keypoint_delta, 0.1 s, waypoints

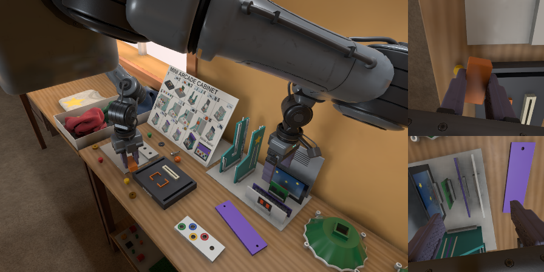R 253 536 559, -1 100 -2, -72 -2 -69, 94. L -228 647 682, 1 100 0, 85 -1 53, 29. Base. Camera 728, 3 60 80, 100 -6 0

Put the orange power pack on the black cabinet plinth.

R500501500 L568494477474499488527499514 B500500500
